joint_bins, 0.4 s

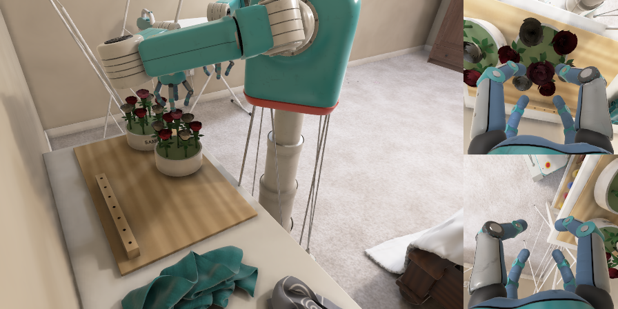R joints 60 52 -69 133 73 -90 70, 303 -177 267, 0 0 -100, 93 36 0, 54, tips 0 -33 123, 34 0 123, 0 34 123, -33 0 123. L joints 69 38 -74 113 -104 85 -76, 364 96 258, -2 -4 -100, -95 -30 3, 56, tips 0 35 124, 35 0 123, 0 -35 123, -36 0 123. Torso joints 634. Base. Camera -41 955 723, 19 -79 -58, -96 -26 4

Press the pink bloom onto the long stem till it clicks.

128 128 128 128 128 128 128 109 128 128 128 128 128 128 128 128 128 128 128 128 129 132 130 132 131 129 128 121 128 132 128 132 128 128 128 125 128 125 128 128 128 128 128 128
